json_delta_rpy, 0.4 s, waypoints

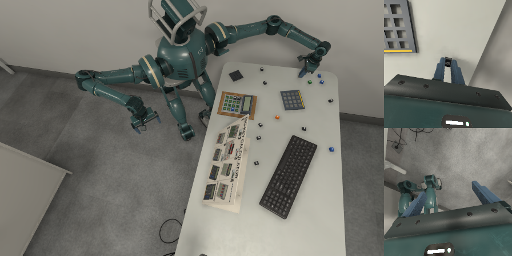R 277 -365 186, 0 0 -100, 0 -100 0, 110. L 388 616 53, -13 -15 -98, -74 67 0, 15. Base. Camera 895 -316 1134, -45 13 -88, 49 87 -12

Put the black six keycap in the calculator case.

{"right": {"position": {"x": 0.1, "y": -0.2, "z": -0.2}}, "left": {"position": {"x": 29.0, "y": -103.3, "z": 35.5}, "rotation": {"roll": -0.2, "pitch": 0.3, "yaw": -26.9}, "grip": 0.11}}
